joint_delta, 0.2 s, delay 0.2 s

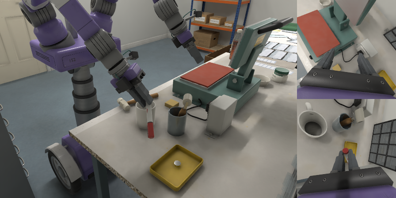R joints 8 52 3 83 17 16 38, 647 -143 180, 50 35 -80, 75 30 59, 16. L joints -16 53 -6 77 -63 52 -81, 636 163 257, 40 44 -80, 74 -68 0, 72. Torso joints 270. Camera 1049 -575 534, -58 64 -50, 74 68 1

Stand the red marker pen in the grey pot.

R504498534484582541586485
